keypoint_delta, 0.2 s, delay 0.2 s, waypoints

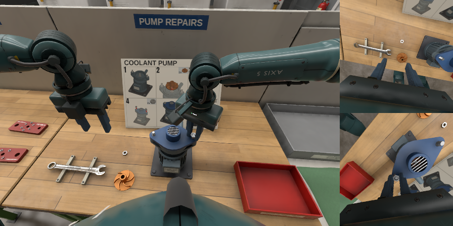R 72 360 272, 0 100 0, -84 0 54, 16. L -204 317 265, 0 100 -1, 100 0 -8, 51. Base. Head 3 45. Camera 530, 0 70 71, 100 0 0

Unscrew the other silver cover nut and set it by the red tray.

R501500501489499523511499473 L500500500501500500500500499 B500500500 E498496
